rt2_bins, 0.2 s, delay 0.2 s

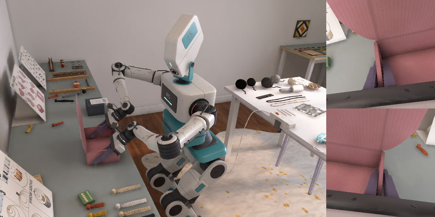R 543 -148 30, 80 -9 -59, -10 -99 2, 15. L 566 89 23, 78 -9 -62, -15 -99 -4, 13. Base. Camera 717 1238 907, -36 -81 -46, -92 38 4

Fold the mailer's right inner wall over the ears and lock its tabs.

0 128 128 128 128 128 128 229 128 128 128 128 128 128 230 128 128 128
